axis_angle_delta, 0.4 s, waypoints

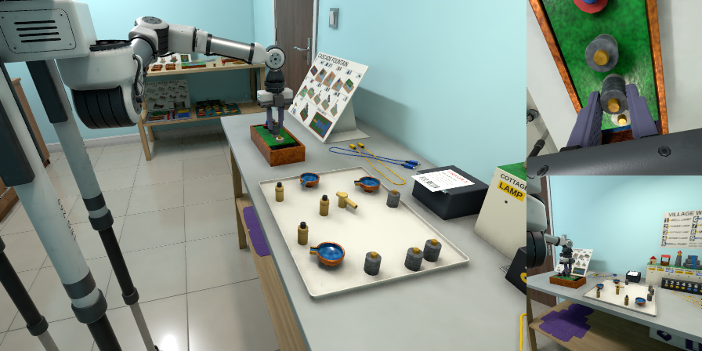R 707 263 893, 0 0 -100, 100 -8 0, 26. Base. Camera 315 -689 1262, 29 83 -48, 93 -35 -4

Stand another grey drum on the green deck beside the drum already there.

position: 0.0 0.0 -0.2; rotation: -0.90 0.44 0.00 0.2; gripper: 4.1
base: 0.0 0.0 0.0
